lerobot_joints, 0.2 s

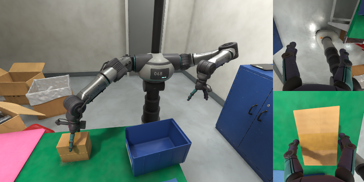R joints 105 11 -48 55 -138 54 -49, 400 -438 873, 5 -21 -98, -100 -1 -5, 81, tips 0 -47 96, 8 46 97, -8 46 97. L joints 129 51 57 126 109 76 -24, 270 170 951, 0 0 -100, 0 -100 0, 83, tips 0 50 96, 8 -49 97, -8 -49 97. Torso joints 292. Camera 808 -233 1322, -86 12 -49, 13 99 1
{"right_j1.pos": 105.2, "right_j2.pos": 11.5, "right_j3.pos": -48.2, "right_j4.pos": 55.4, "right_j5.pos": -137.6, "right_j6.pos": 54.4, "right_j7.pos": -48.9, "right_grip.pos": 97, "right_thumb_x.pos": 0.0, "right_thumb_y.pos": -46.6, "right_thumb_z.pos": 96.4, "right_index_x.pos": 7.6, "right_index_y.pos": 45.5, "right_index_z.pos": 97.2, "right_middle_x.pos": -7.6, "right_middle_y.pos": 45.5, "right_middle_z.pos": 97.2, "left_j1.pos": 129.0, "left_j2.pos": 51.3, "left_j3.pos": 57.2, "left_j4.pos": 126.4, "left_j5.pos": 108.8, "left_j6.pos": 76.2, "left_j7.pos": -24.2, "left_grip.pos": 100, "left_thumb_x.pos": 0.0, "left_thumb_y.pos": 50.0, "left_thumb_z.pos": 96.0, "left_index_x.pos": 7.6, "left_index_y.pos": -49.3, "left_index_z.pos": 96.7, "left_middle_x.pos": -7.6, "left_middle_y.pos": -49.3, "left_middle_z.pos": 96.7, "t1.pos": 291.7}

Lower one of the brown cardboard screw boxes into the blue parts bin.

{"right_j1.pos": 104.3, "right_j2.pos": 12.0, "right_j3.pos": -47.9, "right_j4.pos": 54.7, "right_j5.pos": -137.3, "right_j6.pos": 53.9, "right_j7.pos": -48.9, "right_grip.pos": 97, "right_thumb_x.pos": 0.0, "right_thumb_y.pos": -45.7, "right_thumb_z.pos": 96.6, "right_index_x.pos": 7.6, "right_index_y.pos": 45.2, "right_index_z.pos": 97.5, "right_middle_x.pos": -7.6, "right_middle_y.pos": 45.2, "right_middle_z.pos": 97.5, "left_j1.pos": 129.0, "left_j2.pos": 51.3, "left_j3.pos": 57.2, "left_j4.pos": 126.3, "left_j5.pos": 108.7, "left_j6.pos": 76.1, "left_j7.pos": -24.2, "left_grip.pos": 100, "left_thumb_x.pos": 0.0, "left_thumb_y.pos": 50.0, "left_thumb_z.pos": 96.0, "left_index_x.pos": 7.6, "left_index_y.pos": -49.3, "left_index_z.pos": 96.7, "left_middle_x.pos": -7.6, "left_middle_y.pos": -49.3, "left_middle_z.pos": 96.7, "t1.pos": 291.8}
